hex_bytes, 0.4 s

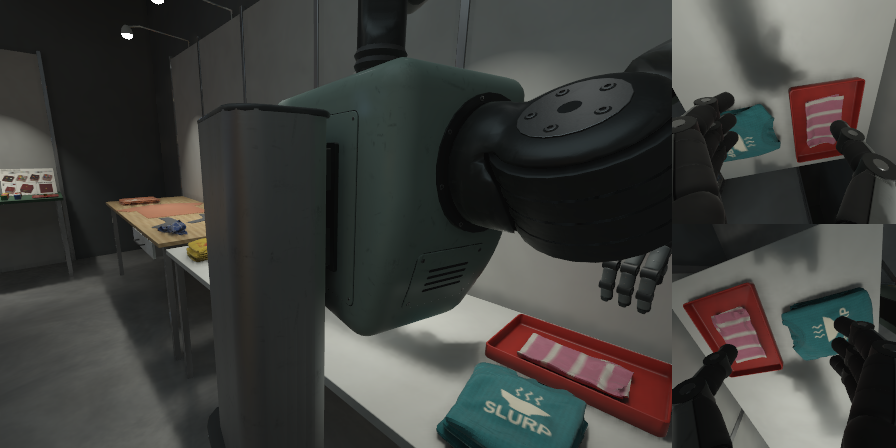R 502 207 493, 8 100 5, -86 10 -50, 100, tips 0 -59 145, 23 58 147, 0 58 147, -23 58 147. L 333 208 790, 9 99 6, 86 -11 50, 99, tips 0 59 145, 23 -58 147, 0 -58 147, -23 -58 147. Base. Camera 533, 0 22 98, 100 -1 0

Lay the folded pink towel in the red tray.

8007F88048008008003468008008008008008008008008008008008008028057FD8037FE81334F800800800800800800800800800800800800800800800
